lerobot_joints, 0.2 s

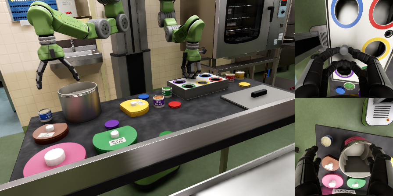R joints 60 -16 89 38 124 143 -26, 292 -565 157, 0 0 -100, 0 100 0, 126, tips 18 -74 147, 18 74 147, -18 74 147, -18 -74 147. L joints -22 -15 64 58 63 -149 -104, 432 49 70, -12 2 -99, 98 -13 -12, 15, tips 18 16 146, 18 -15 146, -18 -5 143, -18 5 143. Torso joints 778. Base. Camera 1144 -657 376, -79 48 -39, 54 84 -7
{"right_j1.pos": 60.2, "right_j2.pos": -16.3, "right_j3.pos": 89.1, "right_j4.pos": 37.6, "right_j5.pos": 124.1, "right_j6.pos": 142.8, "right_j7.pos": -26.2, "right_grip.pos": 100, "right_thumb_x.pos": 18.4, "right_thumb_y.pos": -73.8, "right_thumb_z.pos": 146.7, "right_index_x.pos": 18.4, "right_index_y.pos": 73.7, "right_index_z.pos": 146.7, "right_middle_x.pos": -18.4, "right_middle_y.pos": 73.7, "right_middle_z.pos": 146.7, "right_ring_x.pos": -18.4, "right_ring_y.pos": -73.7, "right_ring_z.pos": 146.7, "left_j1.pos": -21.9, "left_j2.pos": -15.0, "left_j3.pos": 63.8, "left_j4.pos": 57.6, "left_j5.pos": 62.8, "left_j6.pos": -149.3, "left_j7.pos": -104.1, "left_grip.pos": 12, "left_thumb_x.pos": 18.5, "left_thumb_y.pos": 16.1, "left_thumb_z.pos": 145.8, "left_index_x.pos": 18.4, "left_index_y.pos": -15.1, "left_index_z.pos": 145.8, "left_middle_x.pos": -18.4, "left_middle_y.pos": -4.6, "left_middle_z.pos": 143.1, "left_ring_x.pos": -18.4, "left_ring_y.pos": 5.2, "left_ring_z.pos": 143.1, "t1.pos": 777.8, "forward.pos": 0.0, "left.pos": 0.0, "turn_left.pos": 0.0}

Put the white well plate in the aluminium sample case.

{"right_j1.pos": 60.3, "right_j2.pos": -16.3, "right_j3.pos": 89.1, "right_j4.pos": 37.7, "right_j5.pos": 124.2, "right_j6.pos": 142.8, "right_j7.pos": -26.3, "right_grip.pos": 100, "right_thumb_x.pos": 18.4, "right_thumb_y.pos": -73.8, "right_thumb_z.pos": 146.7, "right_index_x.pos": 18.4, "right_index_y.pos": 73.6, "right_index_z.pos": 146.7, "right_middle_x.pos": -18.4, "right_middle_y.pos": 73.6, "right_middle_z.pos": 146.7, "right_ring_x.pos": -18.4, "right_ring_y.pos": -73.6, "right_ring_z.pos": 146.7, "left_j1.pos": -21.9, "left_j2.pos": -14.1, "left_j3.pos": 60.3, "left_j4.pos": 59.2, "left_j5.pos": 60.4, "left_j6.pos": -146.4, "left_j7.pos": -106.4, "left_grip.pos": 0, "left_thumb_x.pos": 18.4, "left_thumb_y.pos": -8.6, "left_thumb_z.pos": 133.1, "left_index_x.pos": 18.4, "left_index_y.pos": 20.4, "left_index_z.pos": 125.5, "left_middle_x.pos": -18.4, "left_middle_y.pos": 21.7, "left_middle_z.pos": 125.6, "left_ring_x.pos": -18.4, "left_ring_y.pos": -21.1, "left_ring_z.pos": 126.7, "t1.pos": 777.9, "forward.pos": 0.0, "left.pos": 0.1, "turn_left.pos": 0.0}
